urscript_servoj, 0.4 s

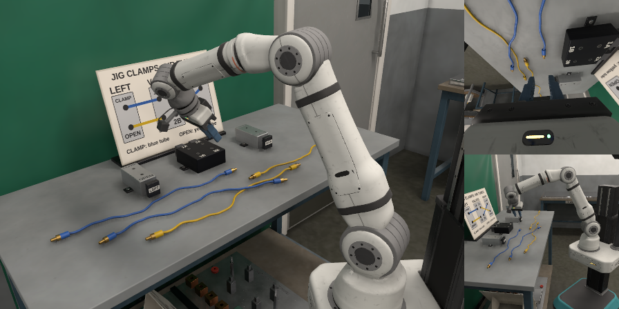R joints 37 22 89 -34 81 -65, 395 -406 153, -45 -36 -82, 61 -79 1, 28. Torso joints 367. Base. Camera 348 659 598, -1 -90 -43, -100 2 -3
servoj([0.6426, 0.3823, 1.5563, -0.6001, 1.4106, -1.1400])
rq_move(190)
set_torso([0.367])
set_base([0.000, 0.000, 0.0000])

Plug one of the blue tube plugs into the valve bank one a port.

servoj([0.6423, 0.3805, 1.5506, -0.5992, 1.4168, -1.1440])
set_torso([0.324])
